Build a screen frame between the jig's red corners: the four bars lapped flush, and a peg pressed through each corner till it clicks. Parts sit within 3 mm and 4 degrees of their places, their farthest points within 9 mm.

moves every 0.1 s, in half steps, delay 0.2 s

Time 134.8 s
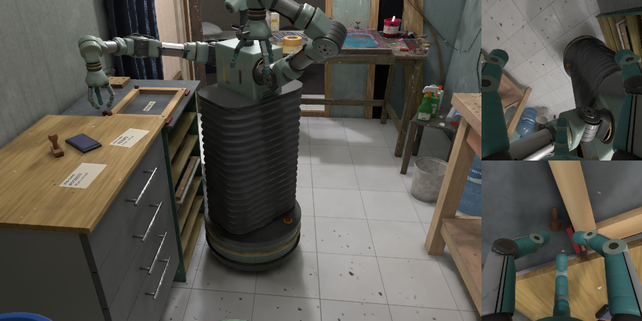C531 R343655632500600500551500414032t500475647i521512647m480511646e376610693 L506597569500600500401500516142t500582647i571459647m429459647e565576566

Rt500502500i498499500m501499500
Rt500505498i495497498m504497498
R501498502t500508497i492495496m508495496
R503508501498500501500t500499501i502501501m498501501
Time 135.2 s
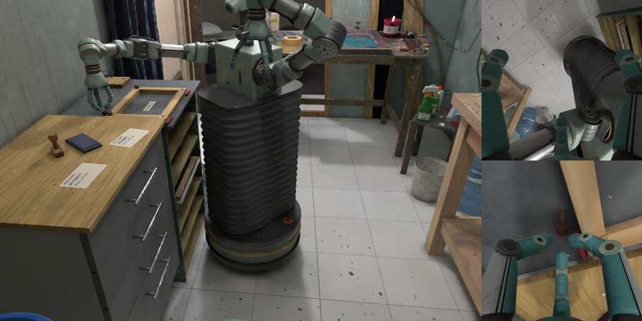C531 R342657634500600500553500415021t500480646i516509645m485509645e375612694 L506597569500600500401500516142t500582647i571459647m429459647e565576566

R503518501t500497502
R503524501
R501524502
R502520504
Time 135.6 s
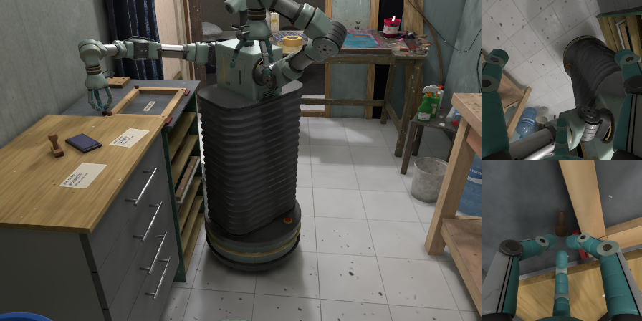C531 R342659633500600500553500415019t500481646i515508645m485508645e375613695 L506597569500600500401500516142t500582647i571459647m429459647e565576566

R502514504
R502508504499498498500
hold
hold
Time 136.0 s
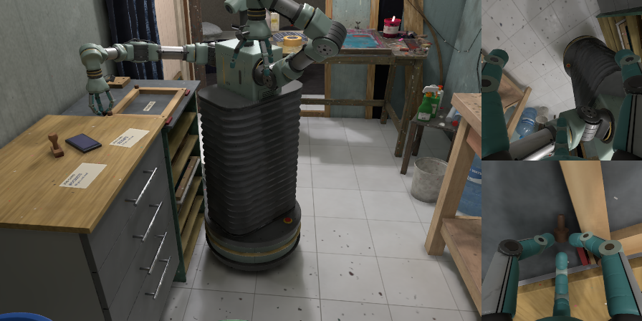C531 R342662633499600500553500415023t500480647i517510646m483510646e375616695 L505597569500600500401500516142t500582647i571459647m429459647e565576566

Rt500504500i498499501m503499501
Rt500505500i497498501m503498501
Rm504498500
Rt500502499i498499499m503498498
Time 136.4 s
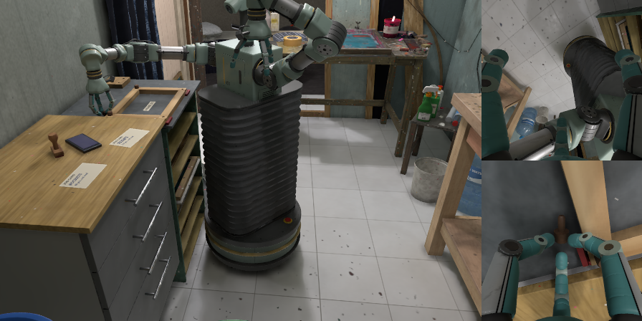C531 R342663633500600499553499415022t500481647i516509646m483510646e375616695 L506597569500600500401500516142t500582647i571459647m429459647e565576566

Rt500503498i496497497m504498497
hold
Rt500504499i496497498m503499499
hold
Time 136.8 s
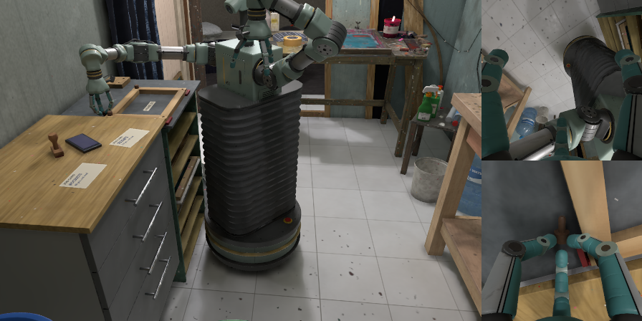C531 R342663633500600500553499415015t500483646i514509646m487507645e375616695 L506597569500600500401500516142t500582647i571459647m429459647e565576566

hold
Ri496496498
hold
R496500505i496495498m500499500
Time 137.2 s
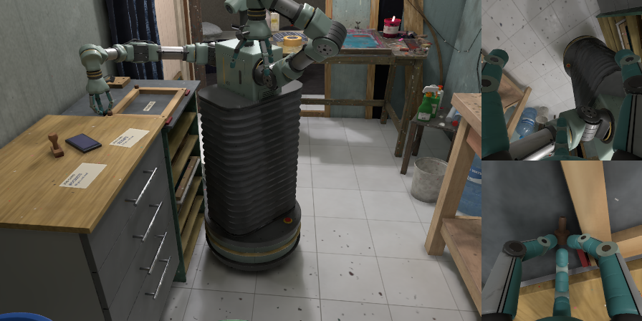C531 R342663633500600500553499415013t500484647i513509646m490506644e375616695 L506597569500600500401500516142t500582647i571459647m429459647e565576566

R490500510t500504499i495495498m501499500
R483500514t500504498
R480500518
R480500518
R480500518
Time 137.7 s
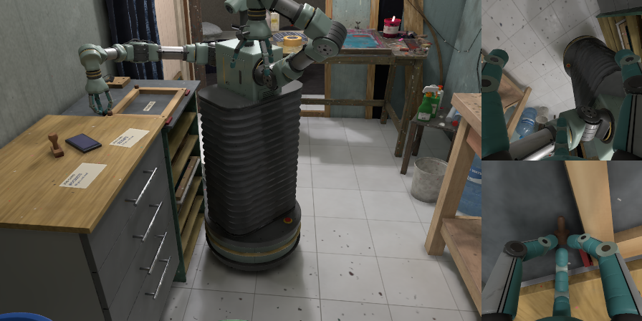C531 R341663634500600499553499415012t500485646i513509647m491505644e375616695 L506597569500600500401500516142t500582647i571459647m429459647e565576566

R479500516
R481500515
R488500511
hold
